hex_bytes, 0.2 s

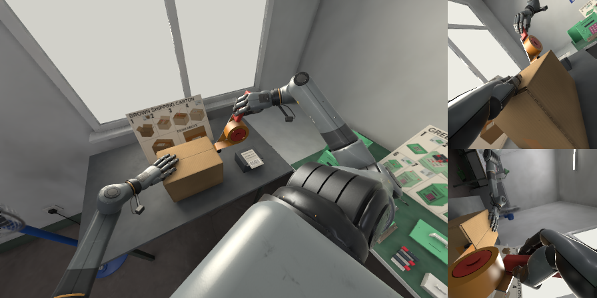R 69 367 540, -57 70 43, -81 -41 -42, 15, tips 21 31 123, 25 64 125, 6 62 125, -13 55 119. L -262 593 356, 23 89 40, -45 46 -76, 27, tips 56 -104 74, 33 -143 96, 6 -152 103, -22 -143 98. Base. Head -45 48. Camera 713, 0 74 67, 100 0 0

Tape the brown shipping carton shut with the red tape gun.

7C194A7C09508126EFFE17F97EF80C7FC7F87F38008008008008008007F9801804800800800BFE800800800800800800800800800800800800800800800800800
